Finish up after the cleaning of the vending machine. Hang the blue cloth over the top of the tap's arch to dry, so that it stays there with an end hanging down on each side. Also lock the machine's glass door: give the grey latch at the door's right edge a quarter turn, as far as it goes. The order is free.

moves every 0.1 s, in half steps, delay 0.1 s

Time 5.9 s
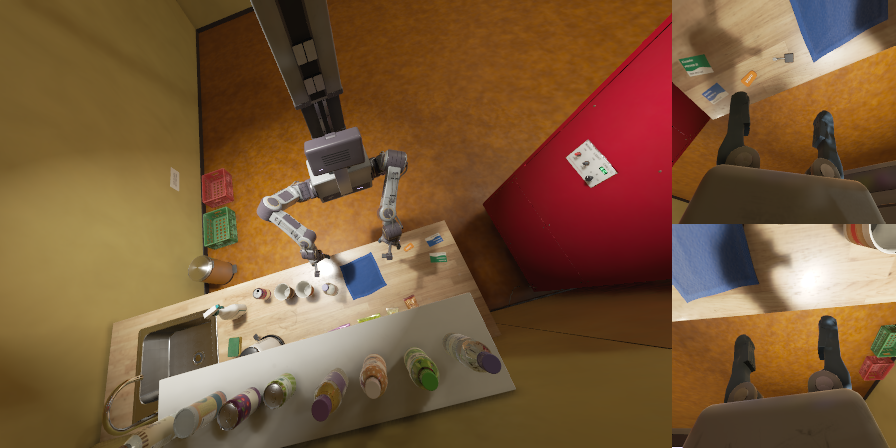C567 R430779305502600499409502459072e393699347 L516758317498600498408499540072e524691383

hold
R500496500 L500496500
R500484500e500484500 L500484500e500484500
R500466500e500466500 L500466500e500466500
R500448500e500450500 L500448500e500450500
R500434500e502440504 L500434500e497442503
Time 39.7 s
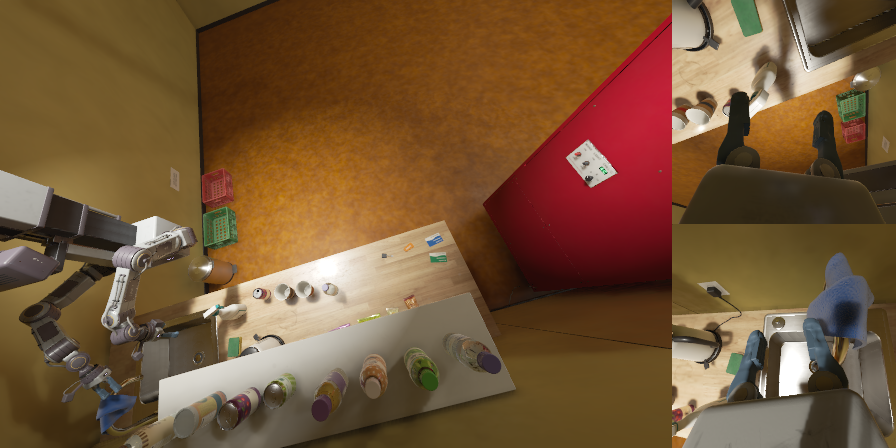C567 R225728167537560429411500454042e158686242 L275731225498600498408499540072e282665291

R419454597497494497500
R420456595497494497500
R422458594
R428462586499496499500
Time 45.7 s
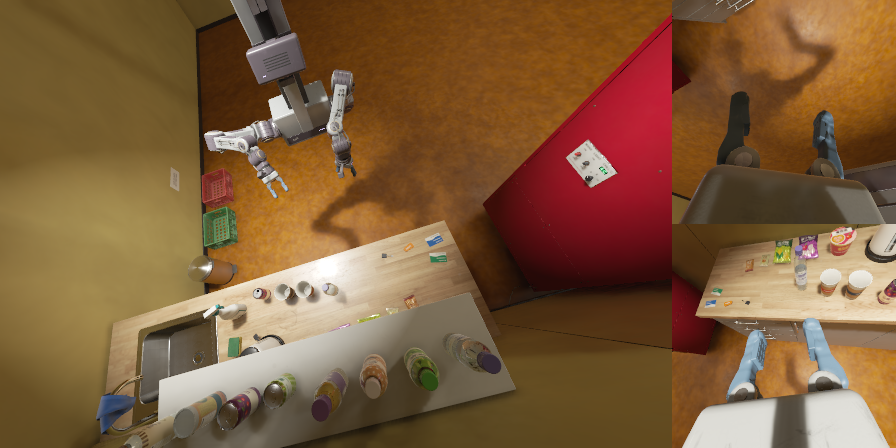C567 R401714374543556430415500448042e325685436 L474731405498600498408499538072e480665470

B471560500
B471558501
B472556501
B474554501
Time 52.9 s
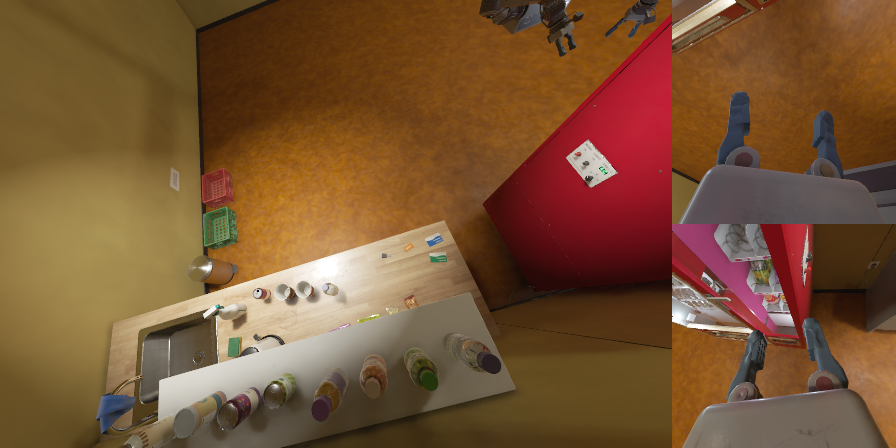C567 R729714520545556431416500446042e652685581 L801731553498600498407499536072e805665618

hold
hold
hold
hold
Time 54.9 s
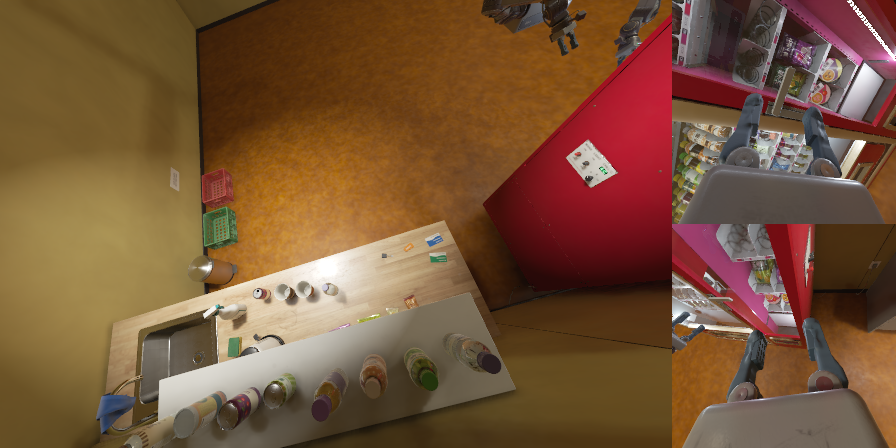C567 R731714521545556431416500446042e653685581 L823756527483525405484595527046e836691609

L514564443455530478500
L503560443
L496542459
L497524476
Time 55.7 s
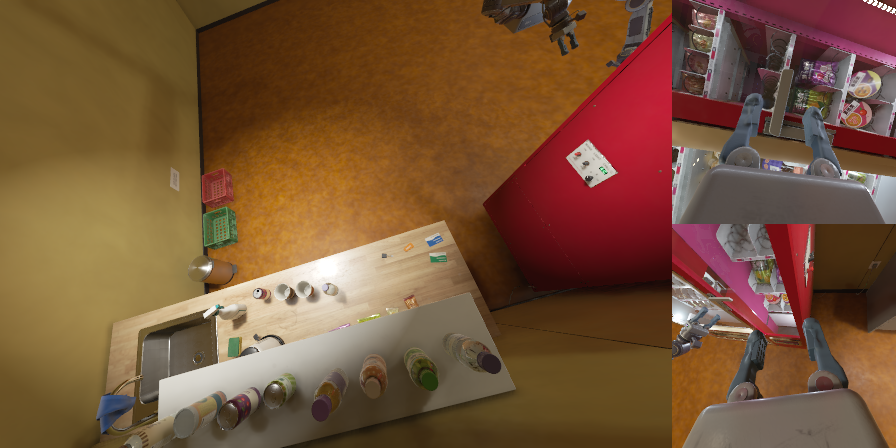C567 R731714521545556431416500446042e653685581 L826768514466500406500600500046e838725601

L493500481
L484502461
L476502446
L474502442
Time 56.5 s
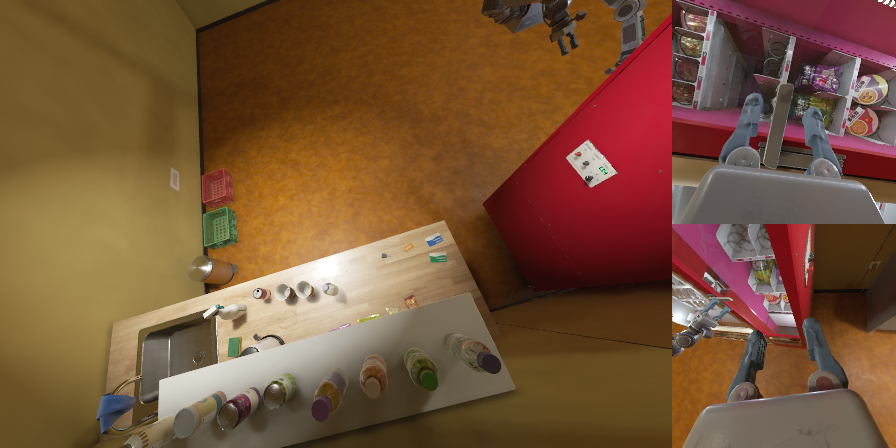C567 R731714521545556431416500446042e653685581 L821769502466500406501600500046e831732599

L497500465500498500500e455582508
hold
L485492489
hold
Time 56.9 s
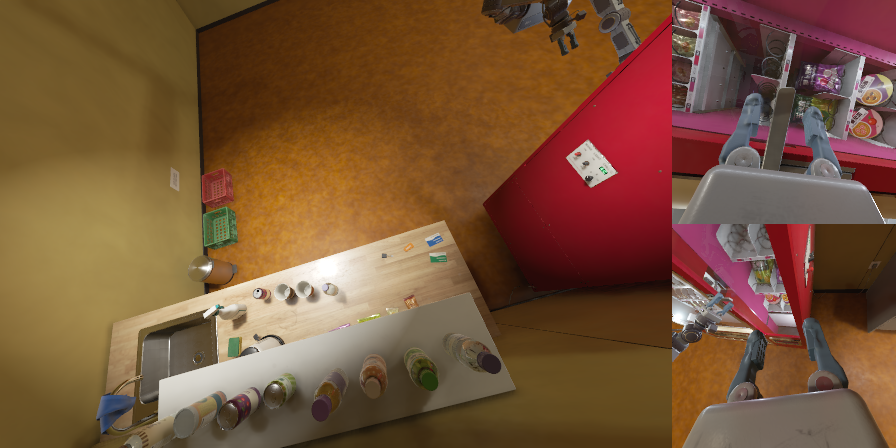C567 R731714521545556431416500446042e653685581 L820769496466501406501600501046e824744599

hold
hold
L500500500500500500460
L500500500500502500460
L500500500500502500460
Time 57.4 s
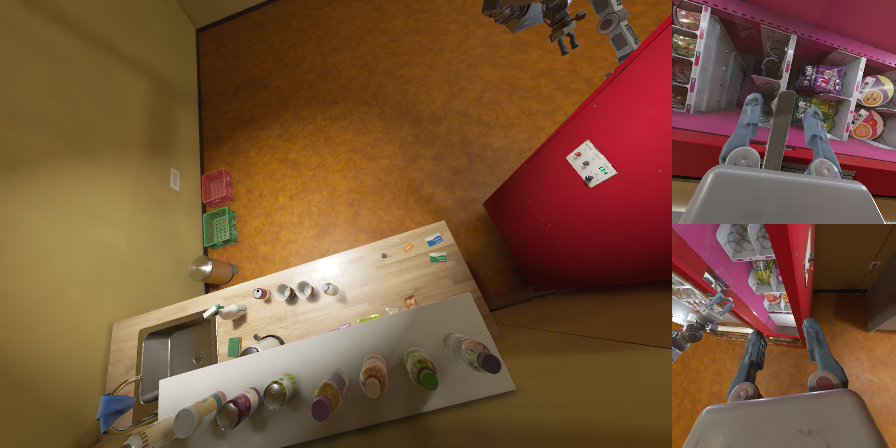C567 R731714521545556431416500445042e653685581 L820769496466500406500600500046e824745599

L500500500500500500460
hold
hold
L500500500500500500500
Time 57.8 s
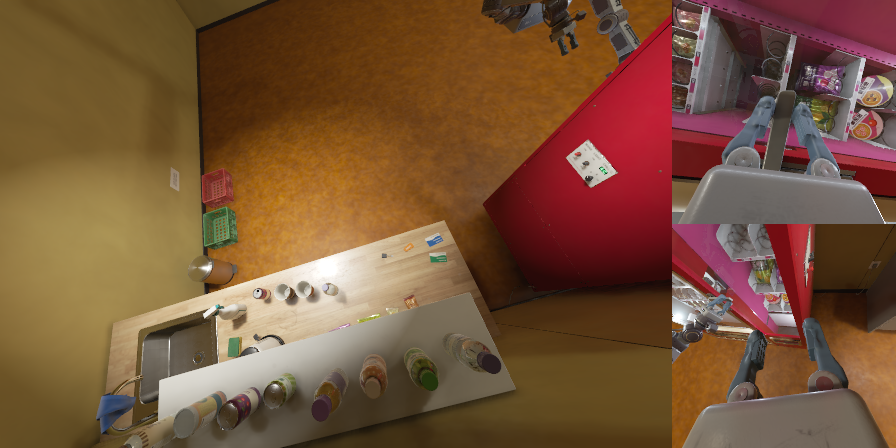C567 R731714521545556431416500445042e653685581 L820769496466500406500600500019e824746600

hold
hold
hold
hold
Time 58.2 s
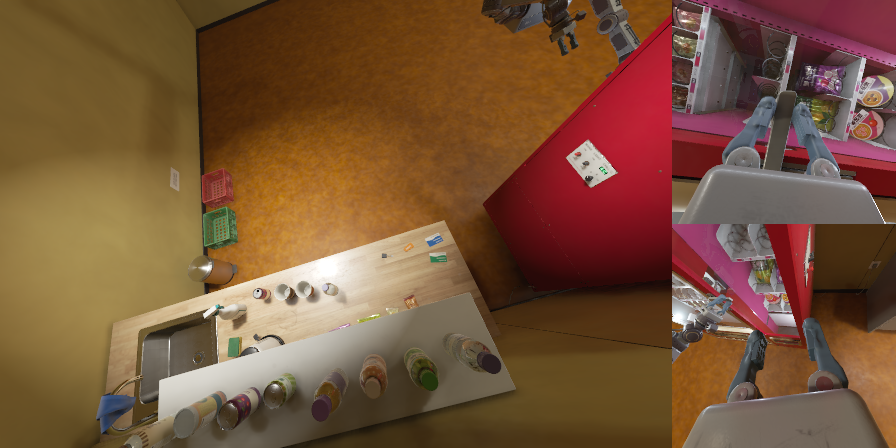C567 R731714521545556431416500445042e653685581 L820769496466500406500600500018e824746600

hold
L503508500502500491500
L503516500505500480500e509472492
L504524501508500467500e516448485
L504530501510500458500e516436482
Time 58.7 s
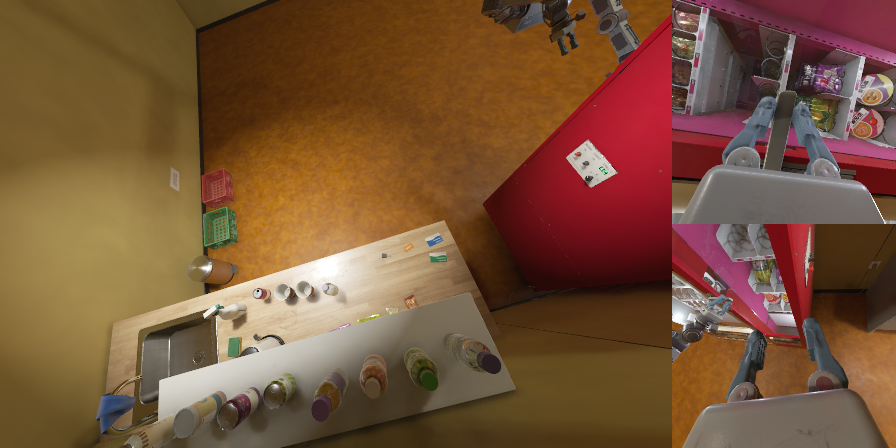C567 R731714521545556431416500445042e653685581 L820769496466502406504600501018e824745599

L509534502514500454500e511436485
L510536504516500450500
L513536504517500448500
L516536503517500445500
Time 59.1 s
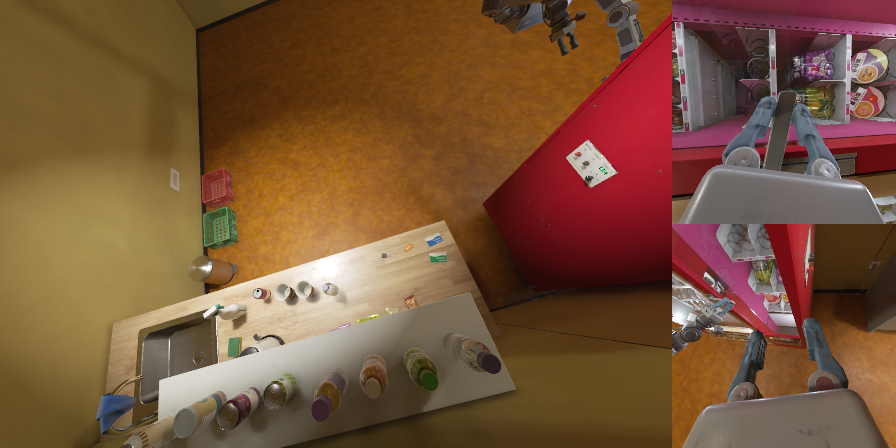C567 R731714521545556431416500445042e653685581 L820774496468515406526596506018e826736597

L519534506517500445500
L522532506517500445500
L523530507517500445500
L524528506517500445500
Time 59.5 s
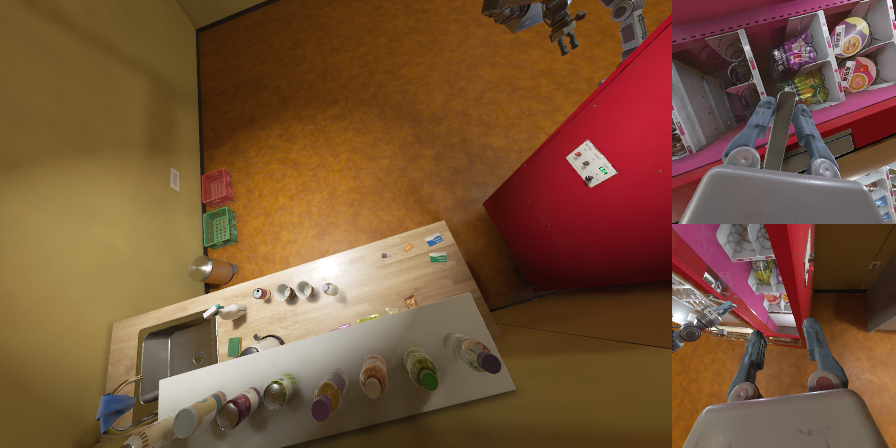C567 R731714520545556431416500445042e653685581 L823780497474530408552584513018e824729594

L526526507517500445500
L529524507515500447500
L530522508515498447500
L532520507515498447500
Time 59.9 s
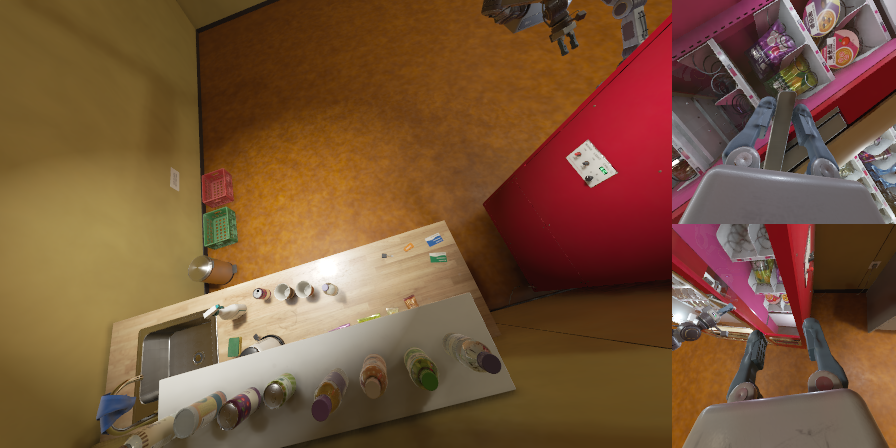C567 R731714521545556431416500446042e653685581 L826784498485543411573565519018e821724593

L533516508514498445500
L535514509515498444500
L535512509514500445500
L535508509515500447500
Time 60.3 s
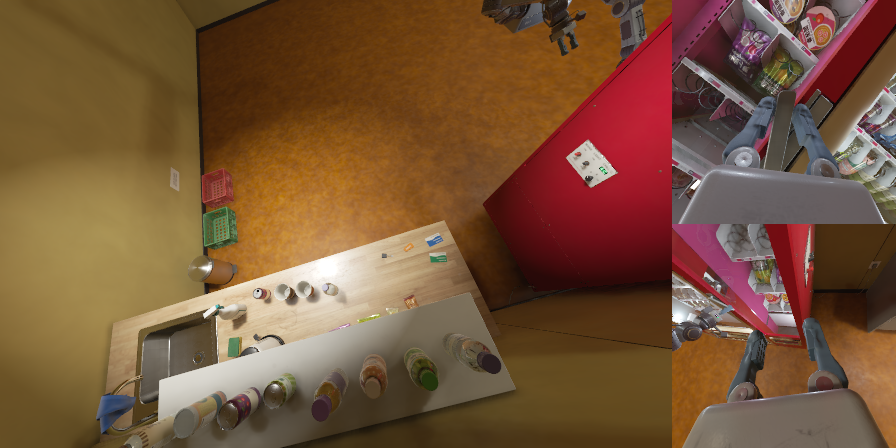C567 R731714521545556431416500446042e653685581 L831787499498552415588541523018e816721591

L533504508514500448500
L532502507513500453500
L529500507512500457500
L526498507511500461500
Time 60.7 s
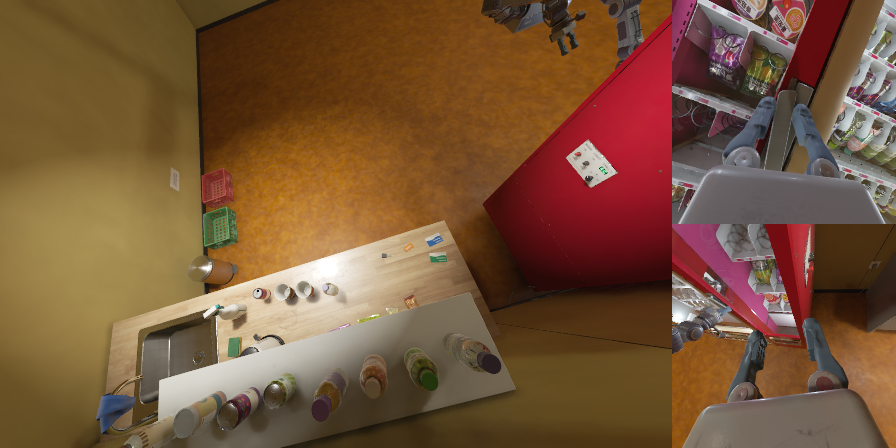C567 R731714521545556431416500446042e653685581 L836789501513557419596514525018e812720590

L522496506508500467500
L517496505506500473500
L511496502503500481500
hold
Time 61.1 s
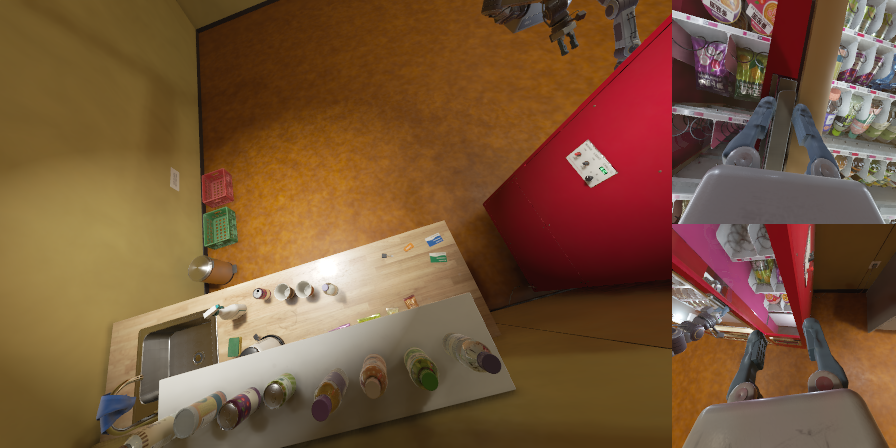C567 R731714521545556431416500446042e653685581 L840789501523558422597496526019e808720589

L510496501
L510496501501500493500
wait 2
L503498500500500500500
hold
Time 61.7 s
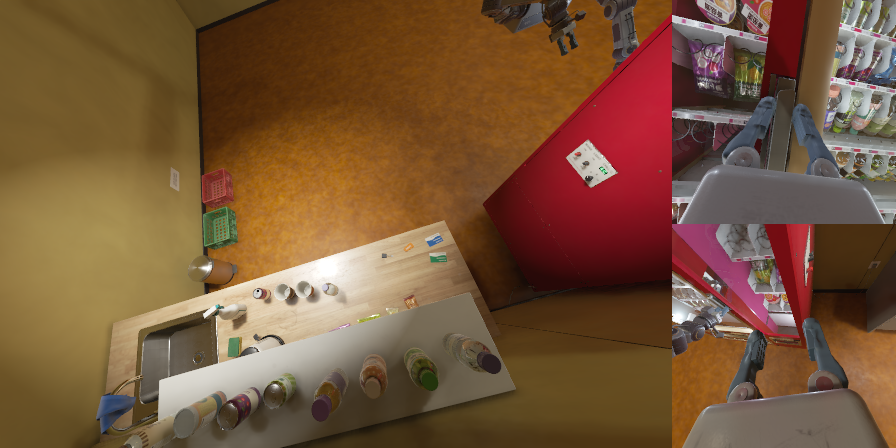C567 R730714521545556431416500446042e653685581 L840789501525558422596492526019e808720589

hold
hold
L503500500
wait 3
L503500500500500500525
hold
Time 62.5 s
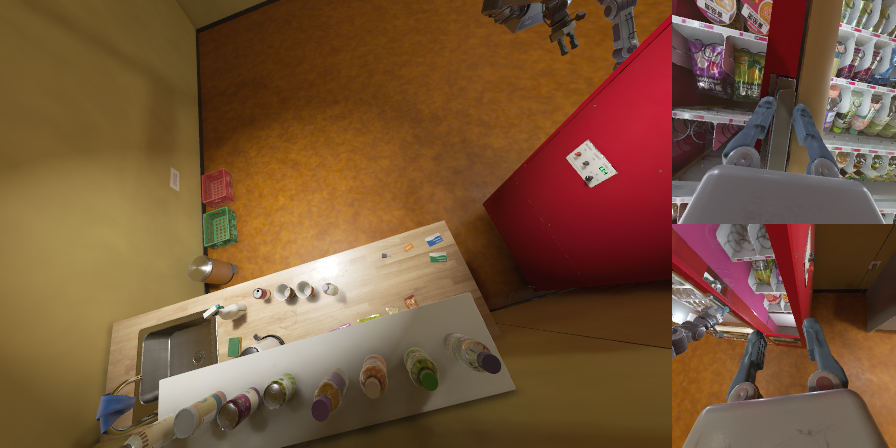C567 R731714521545556431416500445042e653685581 L840789501525558422596492526019e808720589

hold
L500500500
hold
hold
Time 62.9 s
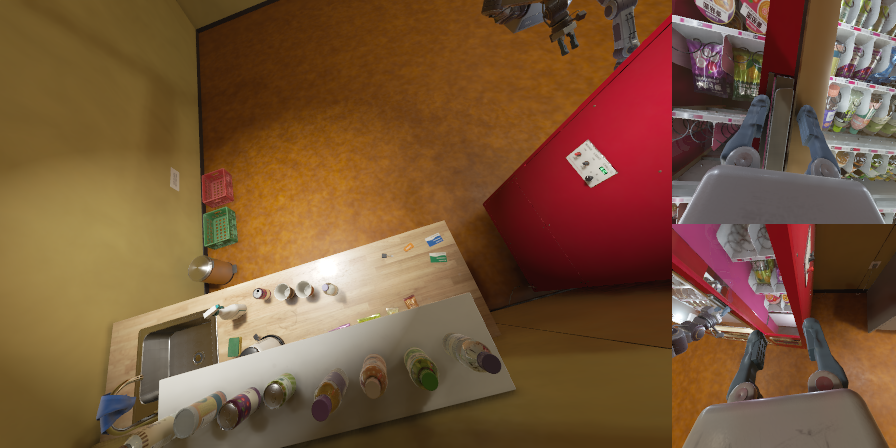C567 R731714521545556431416500445042e653685581 L840789501526557422596492526032e808720589

hold
L498498514500500497500
L495496536500500494500e489458501
L485492567e489426503
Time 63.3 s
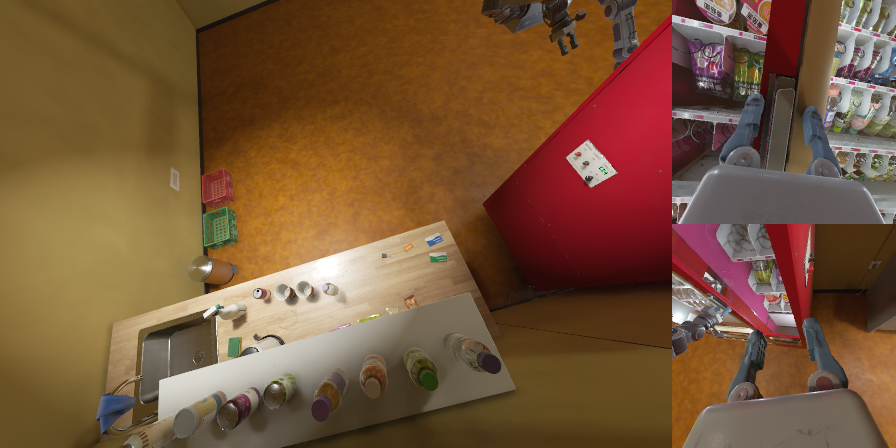C567 R731714521545556431416500445042e653685581 L840789502525557422596492526044e807720589

L475490593e501406511
L468488605501500499500e511402518
L463490604e518414522
L467492578
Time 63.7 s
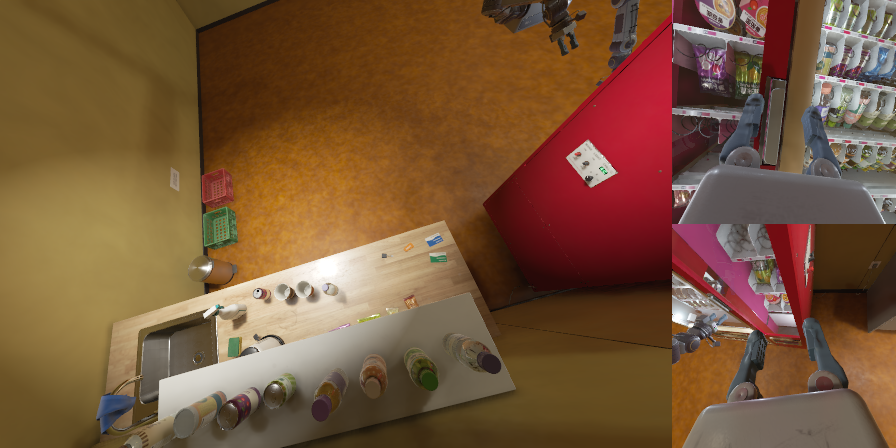C567 R731714521545556431416500445042e653685581 L837787514527556422596490526044e807707590

L480496546
L490498520
hold
hold
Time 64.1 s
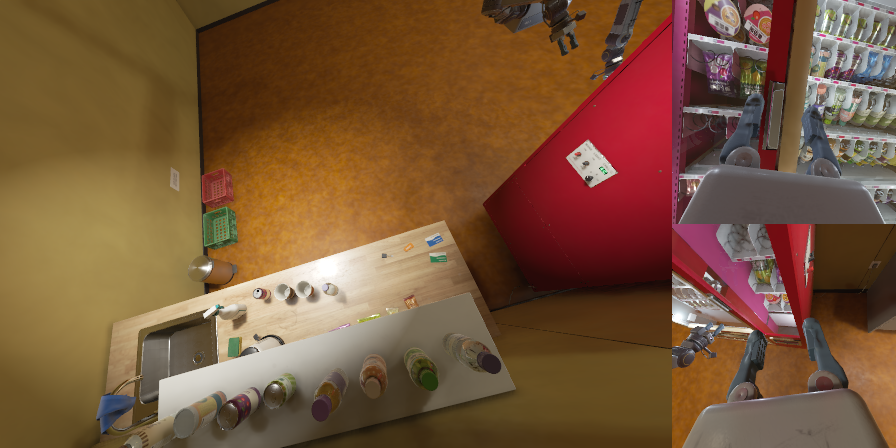C567 R731714521545556431416500445042e653685581 L833786524527557422596490526044e808699592

hold
hold
hold
hold
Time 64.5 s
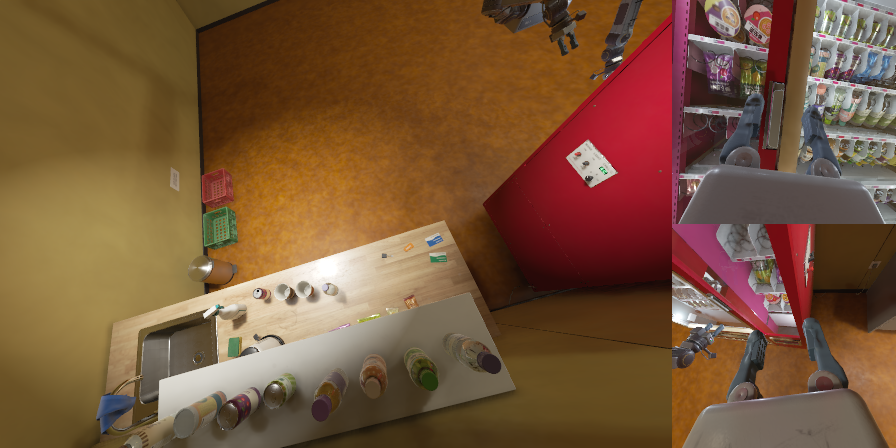C567 R731714521545556431416500445042e653685581 L833786524527557422596490526044e808699593

hold
hold
hold
hold
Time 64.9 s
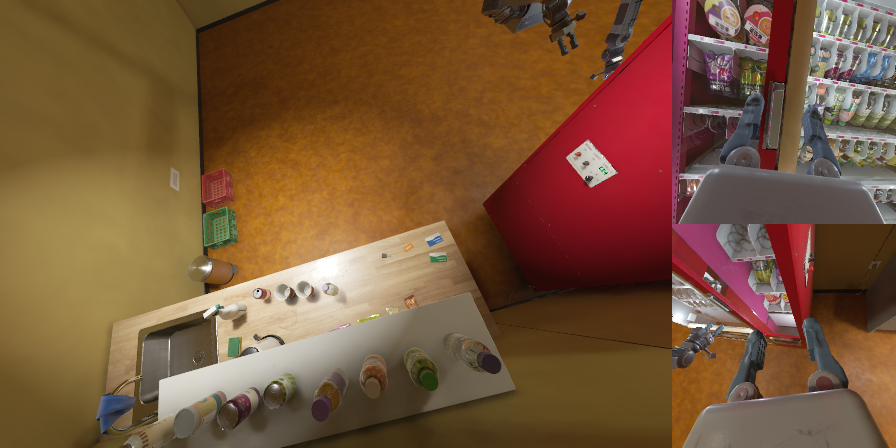C567 R731714521545556431416500445042e653685581 L833786524527557422596490526044e808699593

done
